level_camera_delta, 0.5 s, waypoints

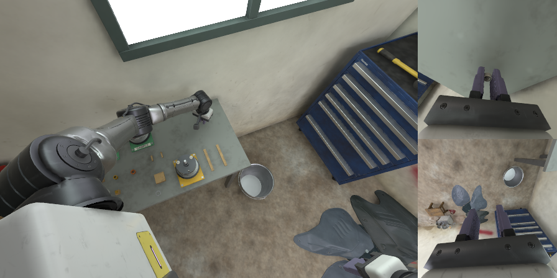R 328 470 -108, 0 100 1, -44 -1 90, 35. L -33 850 514, 0 100 1, -89 -1 46, 15. Base. Head 54 65. Camera 899, 0 91 42, 100 0 0

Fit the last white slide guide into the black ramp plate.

R500500500 L470372351499538500497 B500500500
